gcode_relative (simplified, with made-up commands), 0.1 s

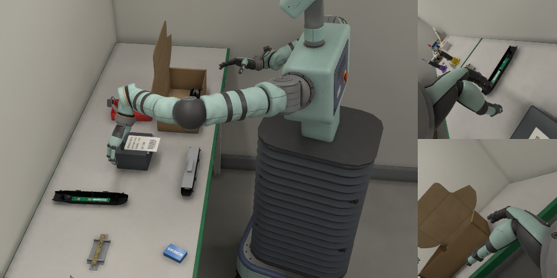R 412 -251 90, 29 96 -1, 95 -29 -9, 81, tips 13 -10 103, 18 89 104, 3 90 105. L 556 427 125, 7 -12 -99, 1 -99 12, 47, tips 13 -9 105, 17 -69 105, 3 -69 105. Base. Camera -206 1516 1270, 29 -71 -64, -93 -38 0

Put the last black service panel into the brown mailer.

T2 G91 G1 X9.1 Y22.4 Z-2.1 A1.4 B-1.3 C3.3 S47.2
